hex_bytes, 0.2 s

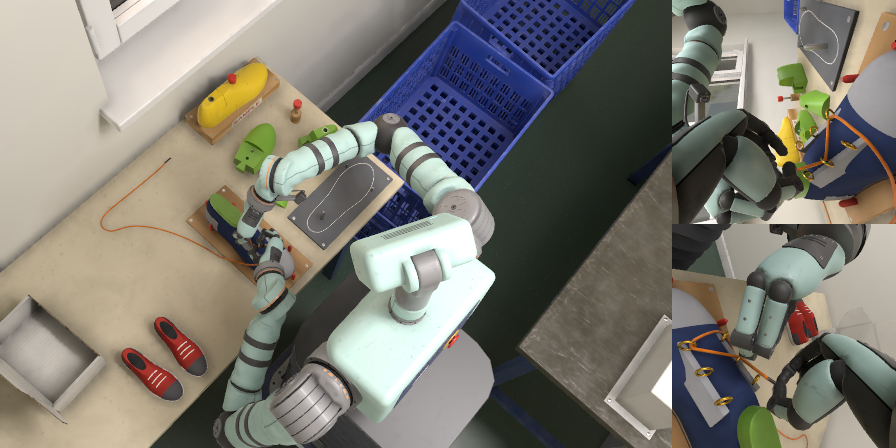R -29 1514 554, -28 94 18, -38 7 -92, 0, tips 15 32 91, 16 43 92, 6 38 53. L 6 1518 531, -57 66 49, -51 18 -84, 3, tips 15 -28 90, 15 -51 92, 5 -36 63. Base. Camera 2436, 12 93 36, 99 -12 0

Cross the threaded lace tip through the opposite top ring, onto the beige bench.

77D7B07C27BF85E835FE38028107F67FF7F87F48008008007507BC81F861893971F4B800800800800800800800800800800800800
